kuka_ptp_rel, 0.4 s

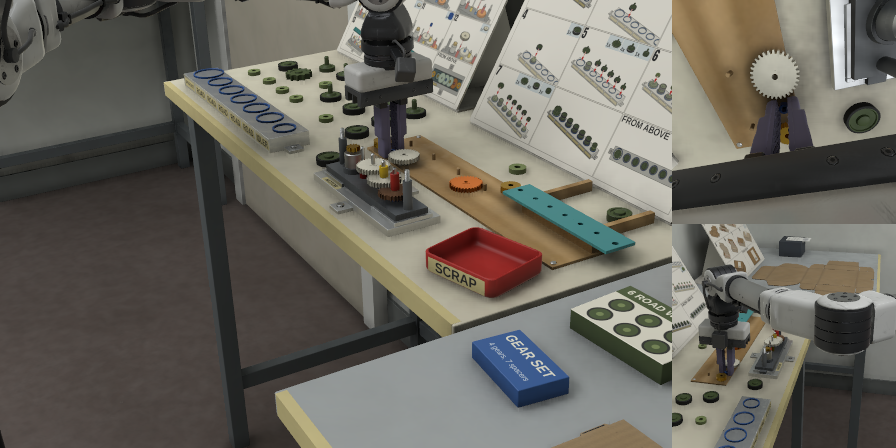R joints -69 92 93 97 88 87 46, 736 187 17, 0 -1 -100, -96 -28 0, 10. Torso joints 568. Camera 479 -1052 508, 13 89 -43, 98 -17 -6

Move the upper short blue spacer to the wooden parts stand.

PTP_REL {A1 -0.01, A2 0.02, A3 -0.02, A4 0.05, A5 -0.01, A6 -0.01, A7 -0.27}
GRIP(21.9)
